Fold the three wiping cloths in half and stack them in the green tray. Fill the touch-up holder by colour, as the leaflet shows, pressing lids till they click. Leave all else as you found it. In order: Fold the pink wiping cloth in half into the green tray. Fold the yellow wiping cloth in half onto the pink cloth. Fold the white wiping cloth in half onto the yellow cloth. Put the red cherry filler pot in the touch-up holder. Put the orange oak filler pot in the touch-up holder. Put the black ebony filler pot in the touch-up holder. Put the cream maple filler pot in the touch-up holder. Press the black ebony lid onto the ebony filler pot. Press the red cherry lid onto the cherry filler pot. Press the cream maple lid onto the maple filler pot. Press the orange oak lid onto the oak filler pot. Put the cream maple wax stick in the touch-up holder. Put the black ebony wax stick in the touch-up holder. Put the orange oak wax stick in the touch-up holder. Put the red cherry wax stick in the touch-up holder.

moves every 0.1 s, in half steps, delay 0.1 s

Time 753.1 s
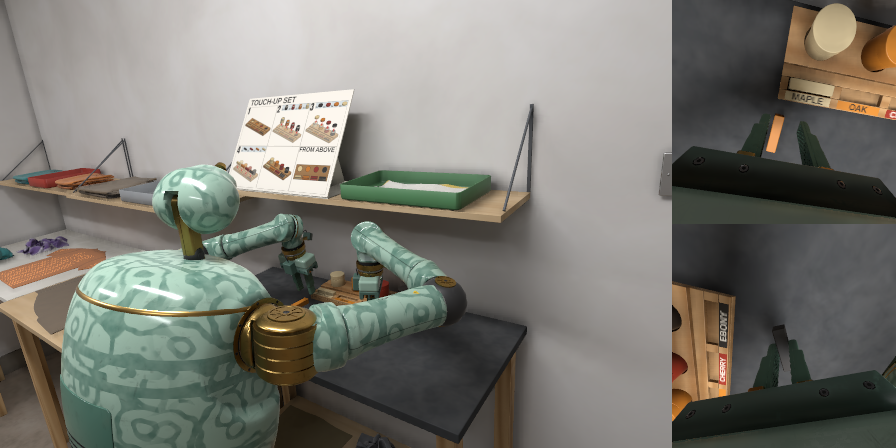C517 R512642504500600500477499403014e542598438 L465642556513598516577500436039e388606552

R528500543500534500500 L485502491489502509500
R530500545502534498500 L485504491487502511500
R534500547502534498500 L485508493487502511500
R534500545500532500500 L485508491489502511496
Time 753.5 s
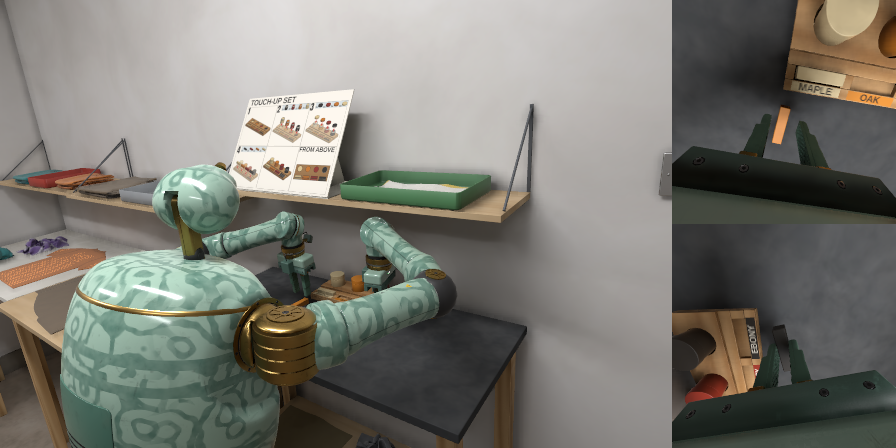C517 R519642513500600500454499411014e538597443 L462643554506600507575500434036e389604552

R527500539500526500500 L487506493491500509500
R516500525502518498500 L490504495493500505500
R507498511
R502498502
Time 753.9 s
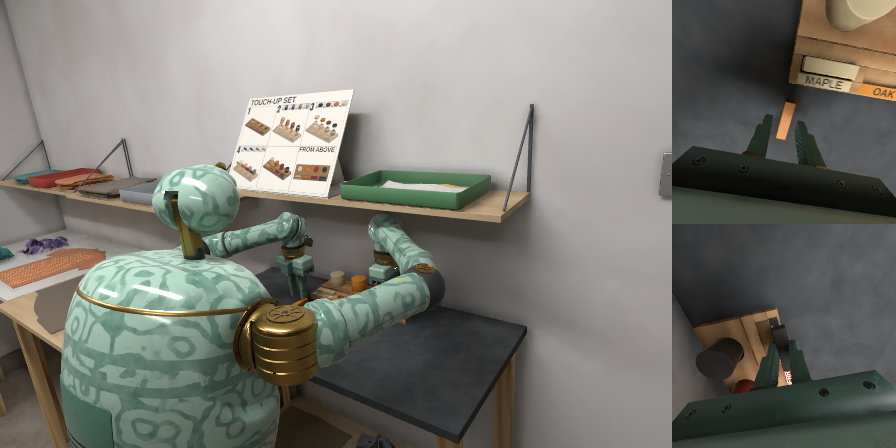C517 R524642521500600500439500421014e534596449 L460644553501600501575500434032e389603552

R500498500500500500500
hold
hold
hold
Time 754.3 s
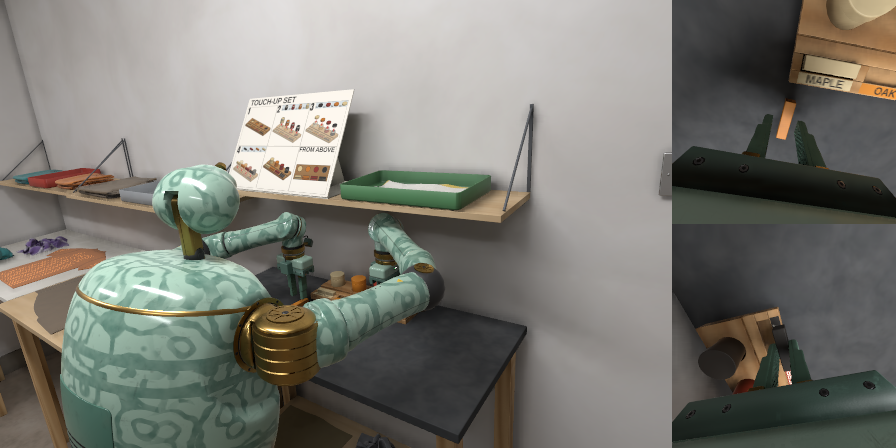C517 R524642521500600500439500421014e534596449 L460644553501600501575500434032e389603552

R504500500 L500500496
R508500505 L500504496500500502500
R511502509 L500510496
R515504509 L500514496498500500500
R515506509 L499518494
